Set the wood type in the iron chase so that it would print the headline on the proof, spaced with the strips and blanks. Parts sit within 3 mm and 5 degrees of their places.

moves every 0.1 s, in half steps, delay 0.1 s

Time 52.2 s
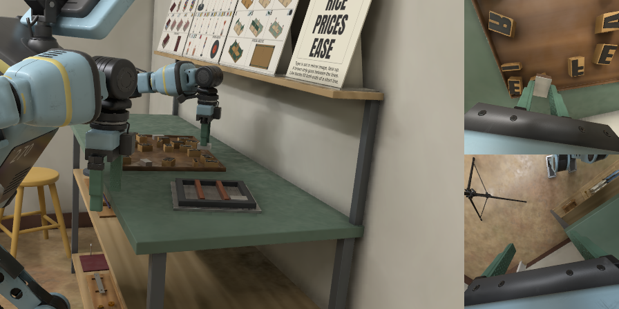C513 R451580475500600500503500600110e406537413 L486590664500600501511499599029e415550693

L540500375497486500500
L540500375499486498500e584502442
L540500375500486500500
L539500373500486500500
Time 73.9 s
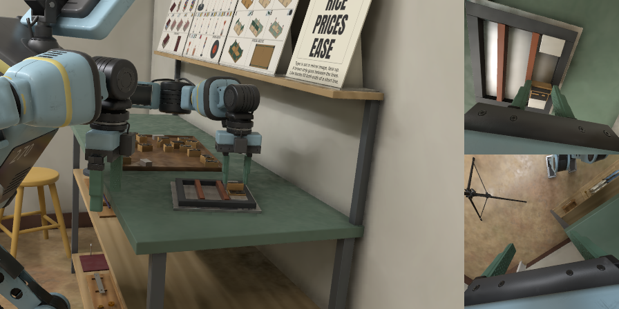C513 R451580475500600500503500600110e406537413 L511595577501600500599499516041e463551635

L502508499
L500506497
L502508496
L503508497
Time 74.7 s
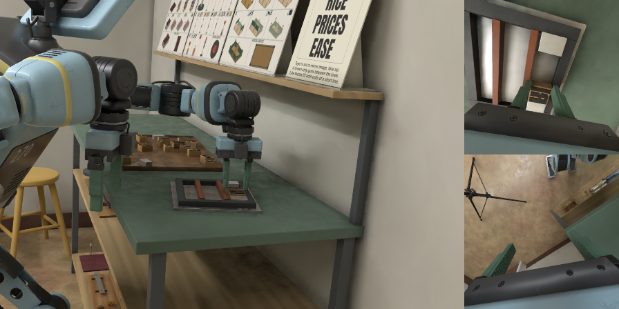C513 R451580475500600500503500600110e406537413 L512598576500600500599500516041e463552634

hold
hold
L500502497500500500510
L500500497500500500504
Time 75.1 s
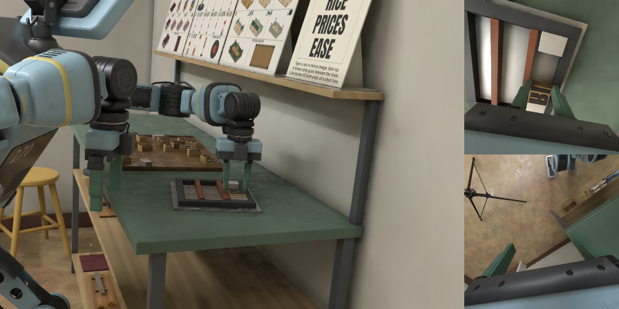C513 R451580475500600500503500600110e406537413 L512599576500600500599500516041e463553634

L500500500
hold
hold
hold
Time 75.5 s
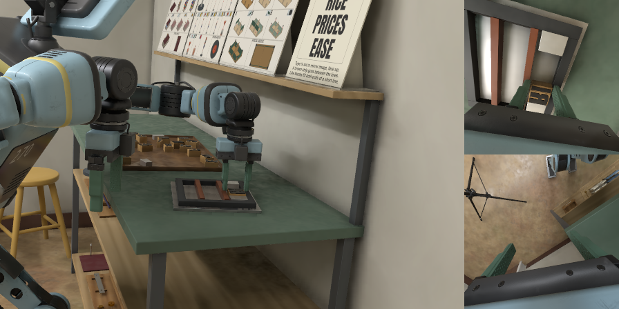C513 R451580475500600500503500600110e406537413 L512599576500600500599500516045e463553634

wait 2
L500490500
L499478506500498500507
L495466522500488500500
L488462546500476500500e488476546
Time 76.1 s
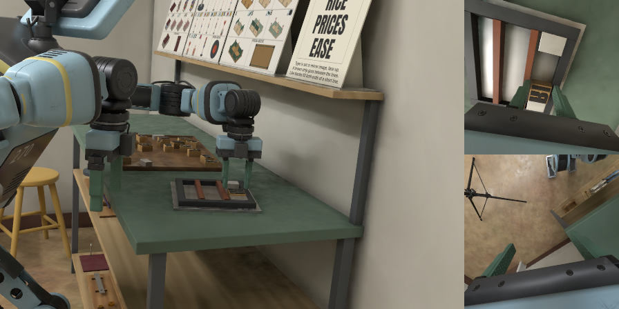C513 R451580475500600500503500600110e406537413 L512597576500600500599500516050e463552635

L479474579500458500500
L472490608500444500500
L467498625498436501500
L465500629498432501500
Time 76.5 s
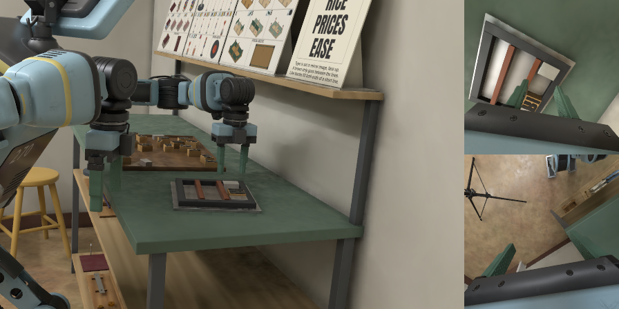C513 R451580475500600500503500600110e406537413 L507591592501600500590499544052e459549650

L465500629500432500500e437500597
L465500629501432502500e431498590
L465500629501432502500e424496585
L465502629500432500500
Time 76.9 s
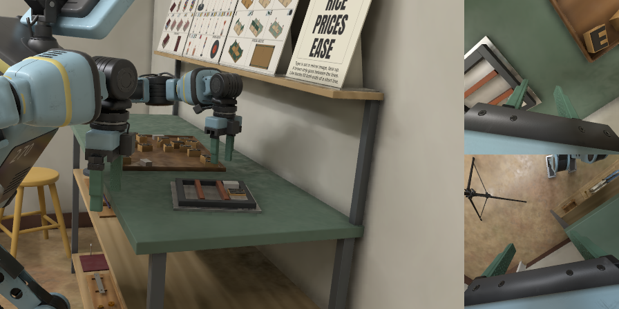C513 R451580475500600500503500600110e406537413 L500591620501600500556500583052e445550672

L465500629500430500500
L465498629498432501500
L467500630500432503500
L468500629501432502500
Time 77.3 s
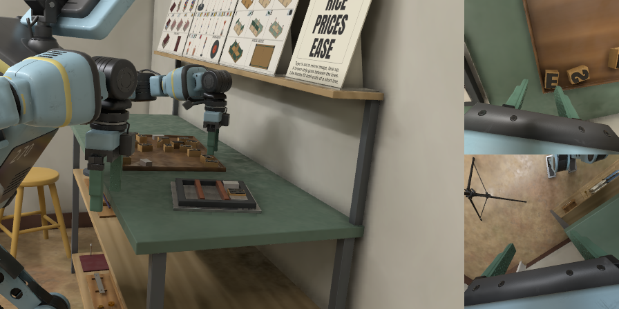C513 R451580475500600500503500600110e406537413 L492591648501600499507500600052e427550687

L467500627502432499500
L465500629500432500500
L465500629500432500500
L465500629500432500500
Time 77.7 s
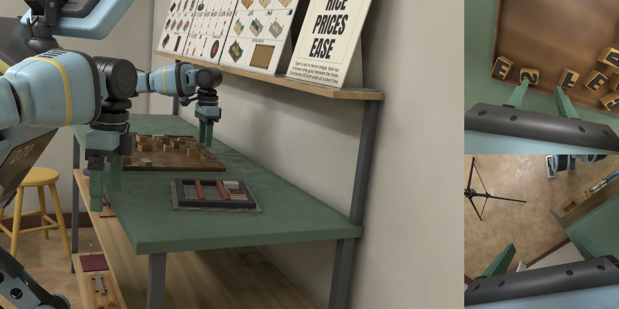C513 R451580475500600500503500600110e406537413 L484591677500600500456501590052e411549695

L465502629502432496500
L467502627502432493500
L469506620502436493500
L473512607502444496500
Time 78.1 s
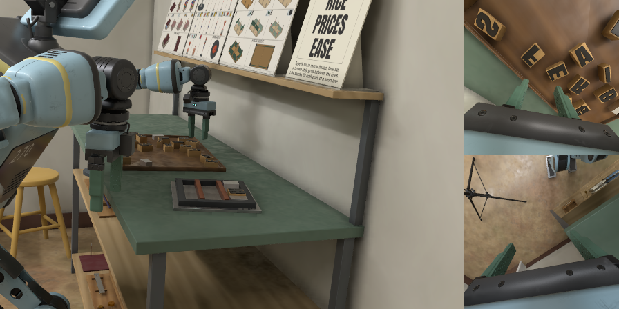C513 R451580475500600500503500600110e406537413 L476591705503600500417502556052e399548698

L479516576502460499500
L488518546498476501500
L495512519500490503500
L499506506500498503500
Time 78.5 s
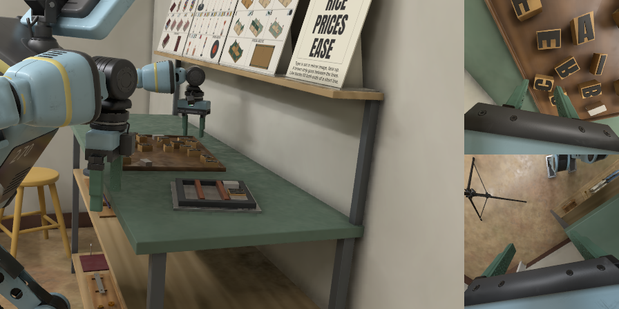C513 R451580475500600500503500600110e406537413 L471595722504600501404503527052e397548699

hold
hold
hold
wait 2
L499504498500496503500
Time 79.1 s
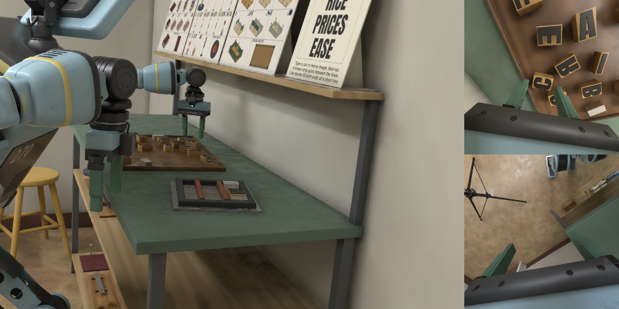C513 R451580475500600500503500600110e406537413 L471595723503600501403502526052e397548699

L499510498498494504500
L499518498498494504500
L499522498
L500518500
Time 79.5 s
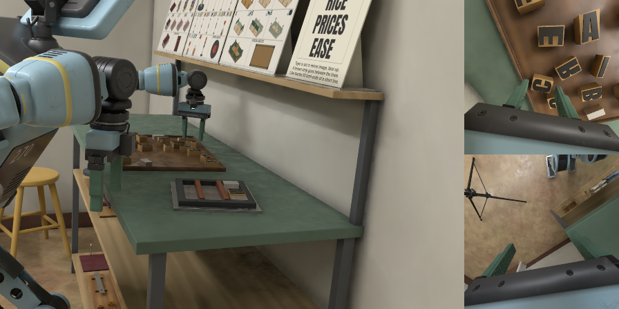C513 R451580475500600500503500600110e406537413 L471598723500600500403500522052e398549699

L498510501
L500504500
hold
hold
L500500500500500500460
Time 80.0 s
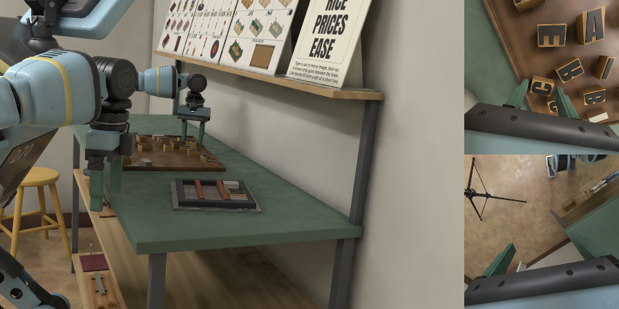C513 R451580475500600500503500600110e406537413 L471600723500600500403500522052e398549699

L500500500500500500460
L500500500500500500460
L500500500500500500490
L500500500500500500490
L500500500500500500490
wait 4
L500492500
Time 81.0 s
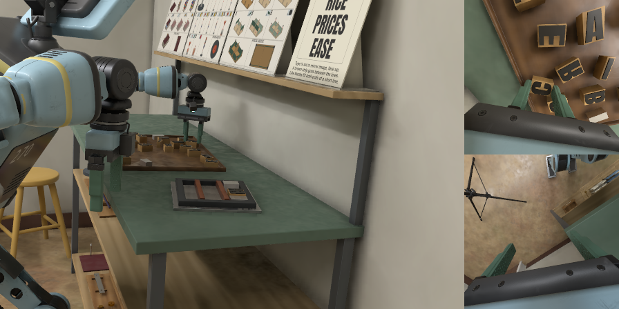C513 R451580475500600500503500600110e406537413 L471600723500600500403500522041e398549699

L500480500
L502460499502500493500
L502448493504504489500
L505454475504514492500
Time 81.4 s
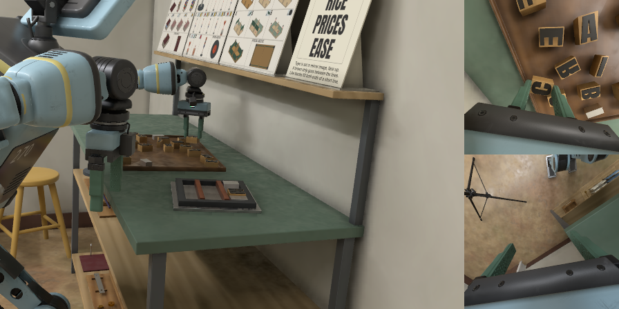C513 R451580475500600500503500600110e406537413 L471594722503600501403503523041e397548699

L514470450503528497500
L524486419501544504500
L530496394499558506500
L532502381499566508500
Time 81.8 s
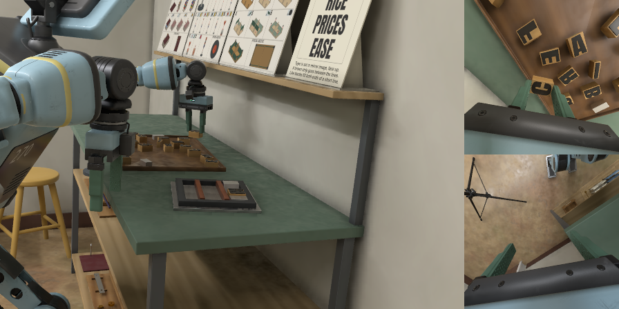C513 R451580475500600500503500600110e406537413 L475588709504600502412503547041e397548699

L533502378498568510500
L534502377498570507500
L533502375498570501500e553506483
L533500375500568500500e559502478
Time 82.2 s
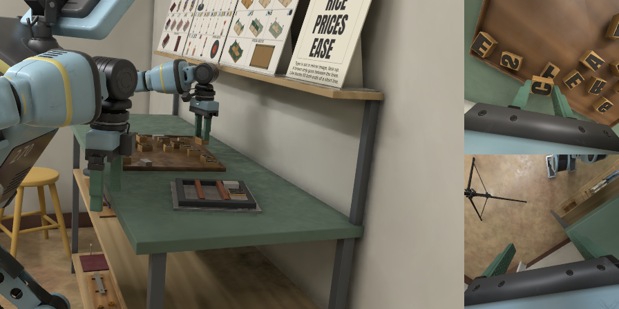C513 R451580475500600500503500600110e406537413 L482589682500600500448500585041e408550696

L534498377500568500500
L536500376498568501500
L534500377498568501500
L534500377500568500500
